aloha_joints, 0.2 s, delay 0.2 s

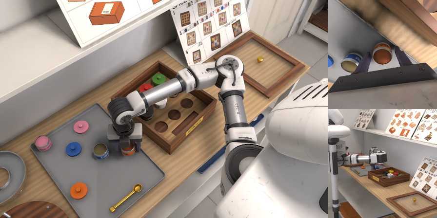R joints 52 97 -88 124 -83 87 -63, 632 75 33, 0 1 -100, -71 -71 0, 66. Torso joints 562. Base. Camera 206 351 967, 39 -42 -82, -73 -68 1
[0.902, 1.692, -1.539, 2.163, -1.447, 1.524, -1.096, 0.60, 0.562, 0.000, 0.000, 0.000]

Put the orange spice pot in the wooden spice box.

[0.902, 1.690, -1.542, 2.164, -1.450, 1.522, -1.095, 0.35, 0.562, 0.000, 0.000, 0.000]
